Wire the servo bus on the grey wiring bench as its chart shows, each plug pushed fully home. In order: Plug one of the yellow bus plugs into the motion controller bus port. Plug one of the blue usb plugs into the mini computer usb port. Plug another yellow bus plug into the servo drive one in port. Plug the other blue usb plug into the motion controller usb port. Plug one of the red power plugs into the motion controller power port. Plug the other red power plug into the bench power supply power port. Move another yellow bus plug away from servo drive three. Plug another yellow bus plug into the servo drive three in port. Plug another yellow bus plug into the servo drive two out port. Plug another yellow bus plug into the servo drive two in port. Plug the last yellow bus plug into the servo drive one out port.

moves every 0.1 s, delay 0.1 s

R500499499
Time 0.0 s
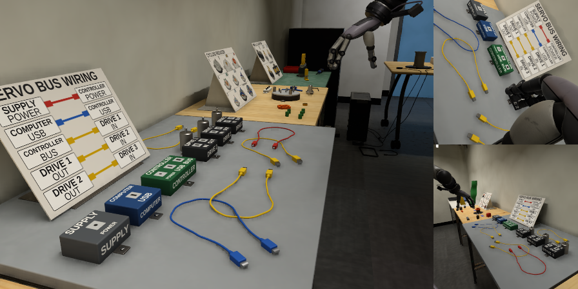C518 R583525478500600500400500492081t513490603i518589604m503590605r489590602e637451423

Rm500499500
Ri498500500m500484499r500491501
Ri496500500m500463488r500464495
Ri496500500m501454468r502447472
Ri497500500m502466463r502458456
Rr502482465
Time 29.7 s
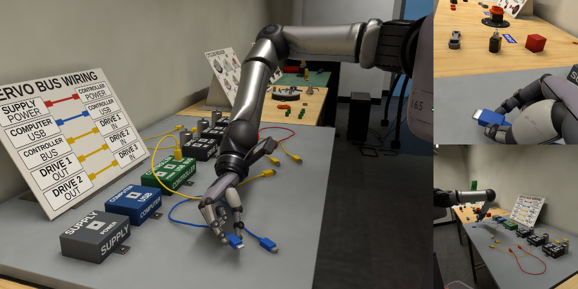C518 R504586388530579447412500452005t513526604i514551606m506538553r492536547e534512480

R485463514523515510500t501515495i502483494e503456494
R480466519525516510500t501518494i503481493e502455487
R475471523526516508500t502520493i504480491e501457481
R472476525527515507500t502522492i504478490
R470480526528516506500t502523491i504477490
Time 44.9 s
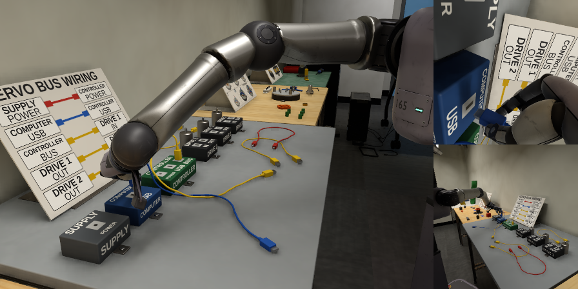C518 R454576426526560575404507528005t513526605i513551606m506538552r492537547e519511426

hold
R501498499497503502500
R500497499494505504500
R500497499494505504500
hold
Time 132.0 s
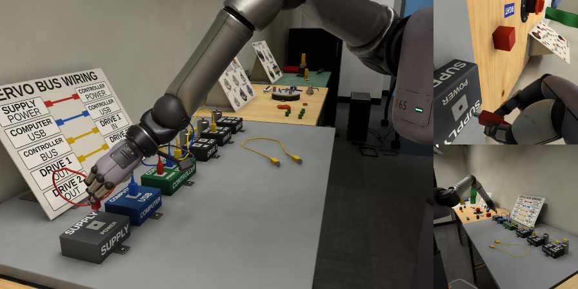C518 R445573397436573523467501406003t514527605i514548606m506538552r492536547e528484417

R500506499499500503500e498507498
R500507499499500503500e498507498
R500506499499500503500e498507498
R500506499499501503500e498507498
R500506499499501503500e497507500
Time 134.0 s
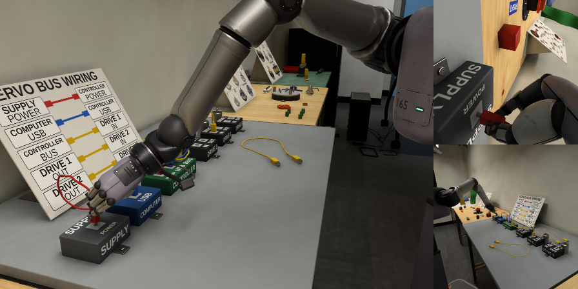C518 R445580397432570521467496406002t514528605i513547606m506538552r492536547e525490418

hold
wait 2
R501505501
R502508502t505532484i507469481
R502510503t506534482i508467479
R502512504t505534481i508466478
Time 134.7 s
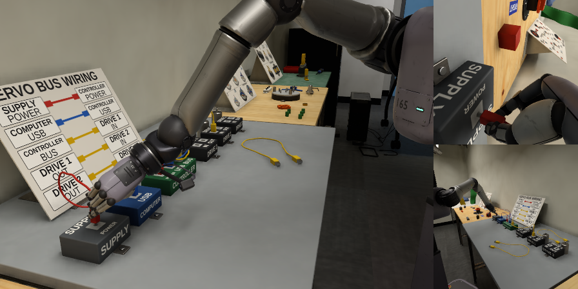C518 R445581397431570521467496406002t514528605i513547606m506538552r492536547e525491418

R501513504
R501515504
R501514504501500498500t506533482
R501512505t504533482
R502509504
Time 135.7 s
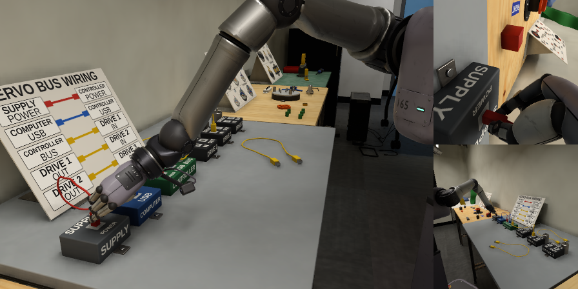C518 R445582397431569521467496406000t512531604i513549606m506538552r492536547e525492418

R501499500
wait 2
Rt503525488i506471485
Rt501509497i502489497
Rt500499500i500501500
Rt500498500i500502500
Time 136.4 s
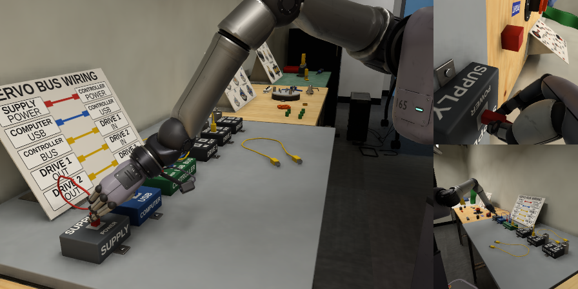C518 R445582397432570521467496406002t513530604i513550607m506538552r492536547e525491418

Rt500497500i500502500
Rt500496499i499503499
Rt500493500i499507499m500499504r500499504
Ri500505499m500499503r500498505
Rt500497501m500499506r500498506
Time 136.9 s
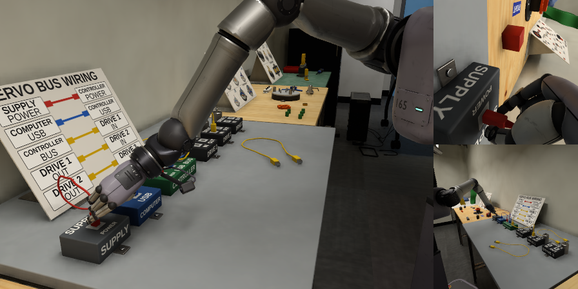C518 R445582397432570521467497406011t512523604i512557606m506537554r492535549e525491418

Ri501500500m500500503r500499505
R502497499i500499500m500501504
R510488497r500500502e505486501
R520476493m500500502e511472501
R527460491m499500502e517458505
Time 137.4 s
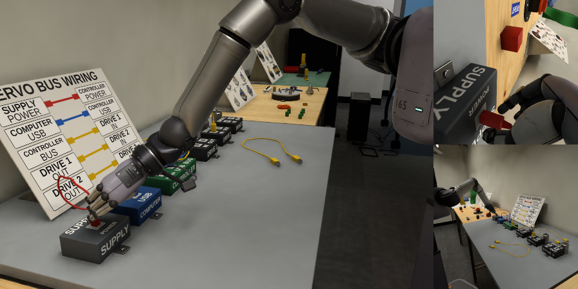C518 R446580396432570522467497406013t512522605i513557605m506538560r492534555e525490418

R530449490e524450505
R526440492m500500501
R521436493
R515434494m500499501
R512437495
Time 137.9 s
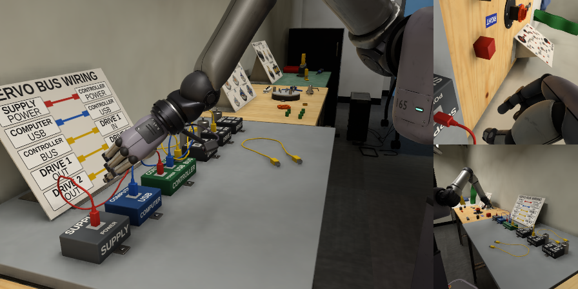C518 R457558393432570521467497406013t512522605i513557605m505537561r492534555e536470420

R508455497
hold
R502493499
hold
hold
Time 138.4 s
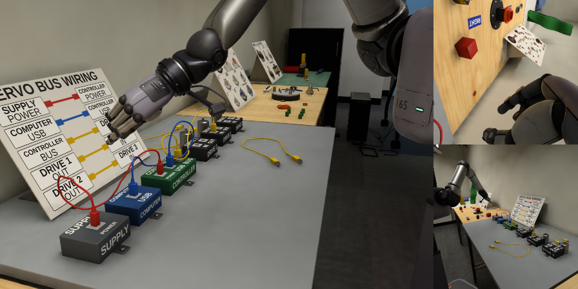C518 R459544392432570521467497406012t512522605i513557605m505536562r492534555e544460424

hold
B500498500
B499490500
B497479500
B496467500
B495458500
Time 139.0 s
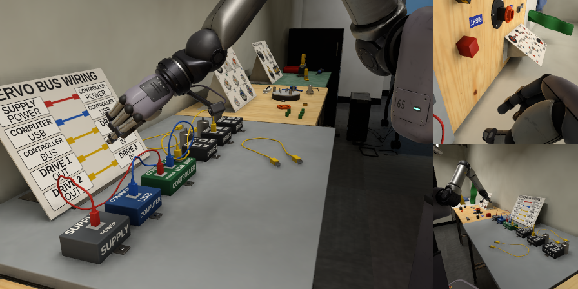C518 R459544395432570522467497406012t512522605i513557605m505536562r492534555e544460427

B494449499
B493442499
B493436500
B492432500
B492430499
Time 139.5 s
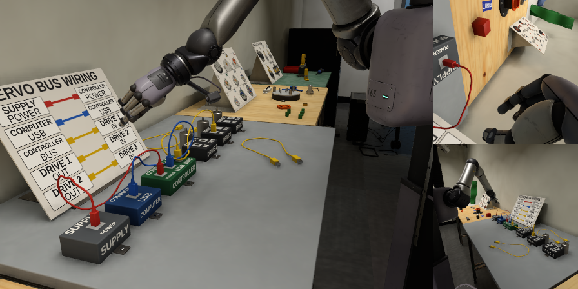C518 R457544423432570522467497406012t512522605i513557605m505536562r492534555e542460455

B492431499
R501499500 B492434500
B492438500
B493443499
B494450499
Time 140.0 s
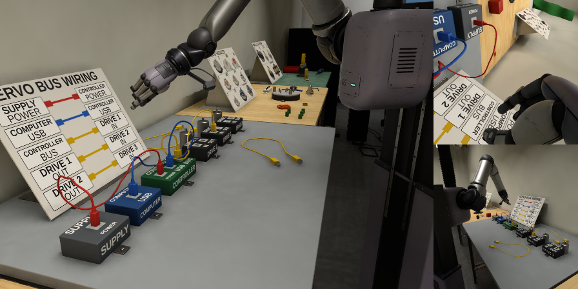C518 R455544460432570522467497406012t512522605i513557605m505536562r492534555e540460490

B495459500
B497470500
B498481500
hold
hold
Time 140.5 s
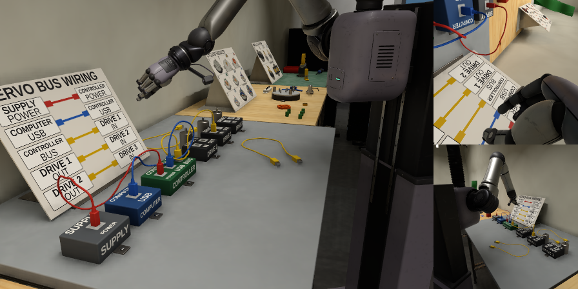C518 R453544480432570522466496406012t512522605i513557605m505536562r492534555e539460510

hold
R504501515499507497500t500499500i500501500 B500499500
R507503535497514494500t500498500i500502500
R512504554496521491500
R514504564494526489500t501497500i500502500
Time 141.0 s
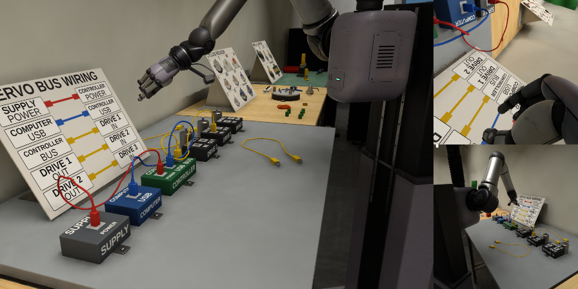C518 R454545484436572525460497408014t512521605i513558605m505536562r492534555e539459511

R516505569493529488500i500502500
R516506573492530488500t500498500i500503500
R516507576491530489500
R516507576490531490500t500498500i500502500
R516507576489531491500t500498500
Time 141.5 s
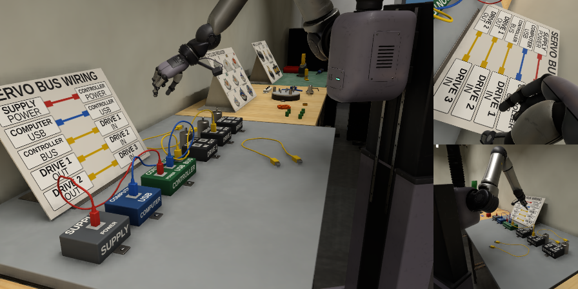C518 R461548514462584537427497432018t513518605i513561605m505536562r492534555e542454519

R517507575488531492500t500498500i500501500
R517509576487531493500
R517510576487531494500
R517512577486531496500
R517515576486531497500
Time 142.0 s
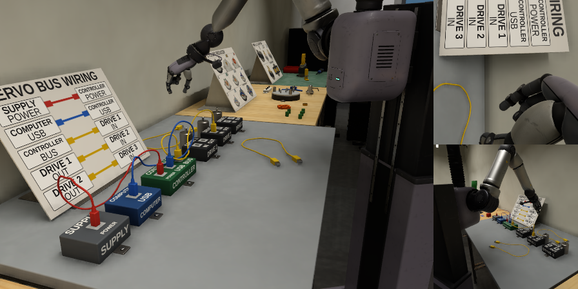C518 R469552546489594532404498471021t513516605i513563605m505536562r492534555e543453535

R517521574486531498500
R517527570486530499500
R515538558487529501500
R511547545488528502500
R507550527490524503500
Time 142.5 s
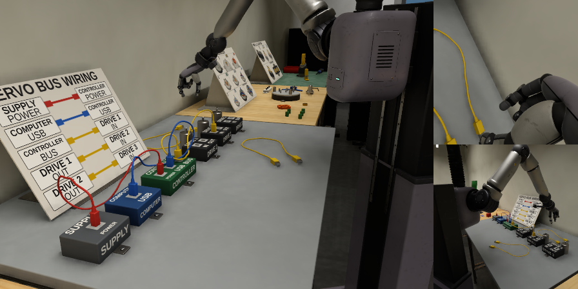C518 R476562576502599512401500516021t513516605i513563605m505536562r492534555e542459555

R504548514492520503500
R502543505495514502500
R501537501497508501500
R501524499499504501500
hold
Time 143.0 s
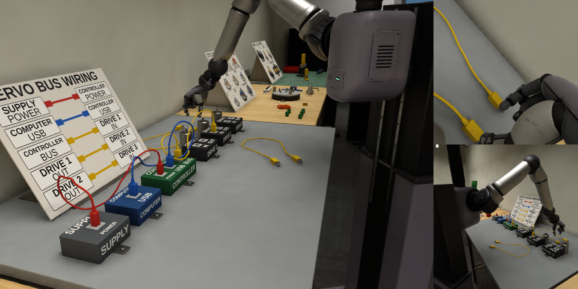C518 R477582583501600500409500542021t513516605i513563605m505536562r492534555e533473563

hold
hold
R501499499
hold
R500504500
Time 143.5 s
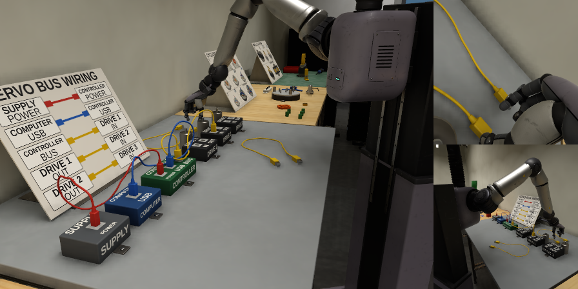C518 R477585583500600500410500543021t513516605i513563605m505536562r492534555e532475564

R499513500500502500500
R499520499
R499521499500503500500
R499517499
R500513499500501500500
